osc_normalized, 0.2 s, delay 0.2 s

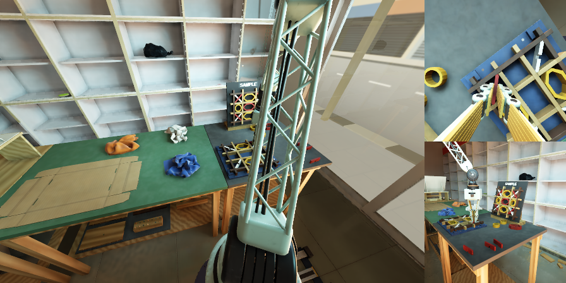R 326 -630 59, 0 0 -100, -19 98 0, 12. Base. Camera 37 145 651, 52 -60 -61, -75 -66 0

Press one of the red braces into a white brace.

[0.000, 0.001, 0.027, 0.000, 0.000, 0.000, 0.85, 0.000, 0.000, 0.000]
